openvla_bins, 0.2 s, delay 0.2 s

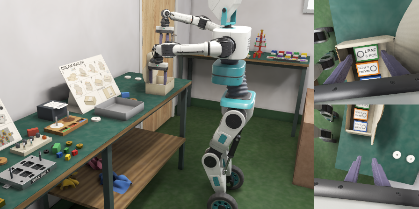R 48 -420 2413, -6 97 22, -94 -13 32, 32. L 5 -130 2228, -1 94 34, -94 -13 31, 88. Base. Camera 696, 1 -94 -34

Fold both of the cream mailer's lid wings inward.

121 138 122 128 128 128 64 122 104 96 139 129 124 95 128 128 128
